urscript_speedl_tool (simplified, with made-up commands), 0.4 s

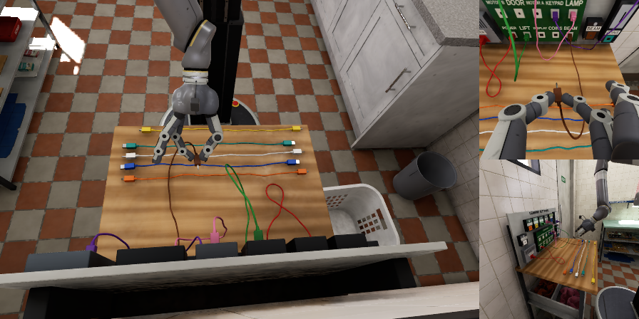R -44 628 350, 4 73 -68, -100 2 -3, 11, tips 0 -20 176, 30 94 177, 0 14 178, -30 94 177. Camera 1565, 10 88 47, 99 -11 0

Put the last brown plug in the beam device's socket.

speedl(in_tool([0.102, 0.170, 0.103, -0.07, 0.00, 0.06]), a=5)
rq_move(255)
set_thumb([0.000, 0.010, -0.005])
set_index([0.000, 0.000, 0.000])
set_middle([0.000, -0.012, -0.007])
set_ring([0.000, 0.001, -0.003])
